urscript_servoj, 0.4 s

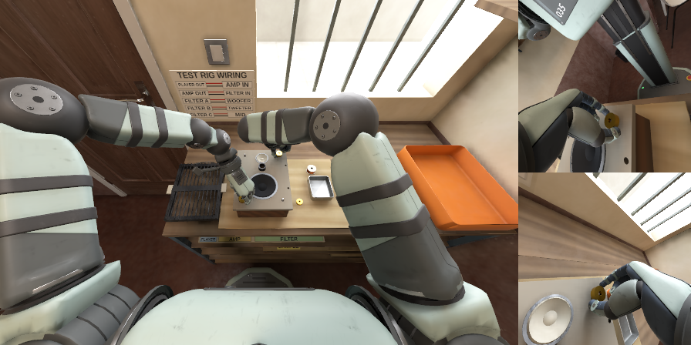R joints 120 -15 37 75 65 -17 41, 576 -76 126, 0 0 -100, 65 -76 0, 16, tips 12 20 104, 13 60 106, 5 37 62, -8 34 56. L joints 125 19 40 106 15 -49 -126, 380 55 126, 0 0 -100, 72 69 0, 15, tips 12 -20 104, 12 -59 105, 6 -36 62, -8 -34 55. Torso joints 754. Base. Head 0 55. Camera 129 1 636, 57 0 -82, 0 -100 0
servoj([2.0981, -0.2581, 0.6399, 1.3070, 1.1418, -0.2930, 0.7152]) # right
rq_move(205) # right
set_thumb([0.012, 0.020, 0.104]) # right
set_index([0.013, 0.060, 0.106]) # right
set_middle([0.005, 0.037, 0.062]) # right
set_ring([-0.008, 0.034, 0.056]) # right
servoj([2.1784, 0.3345, 0.7016, 1.8505, 0.2589, -0.8637, -2.2000]) # left
rq_move(208) # left
set_thumb([0.012, -0.020, 0.104]) # left
set_index([0.012, -0.059, 0.105]) # left
set_middle([0.006, -0.036, 0.062]) # left
set_ring([-0.008, -0.034, 0.055]) # left
set_torso([0.754])
set_base([0.000, 0.000, 0.0000])
set_head([0.0015, 0.9597])

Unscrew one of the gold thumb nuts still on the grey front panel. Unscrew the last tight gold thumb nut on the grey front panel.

servoj([2.0921, -0.2668, 0.6348, 1.2879, 1.1531, -0.3099, 0.7186]) # right
set_thumb([0.013, 0.020, 0.104]) # right
set_index([0.013, 0.059, 0.105]) # right
servoj([2.1808, 0.3237, 0.6984, 1.8448, 0.2597, -0.8786, -2.2153]) # left
rq_move(207) # left
set_index([0.012, -0.058, 0.105]) # left
set_middle([0.005, -0.036, 0.061]) # left
set_ring([-0.008, -0.034, 0.054]) # left
set_base([0.000, 0.000, 0.0001])
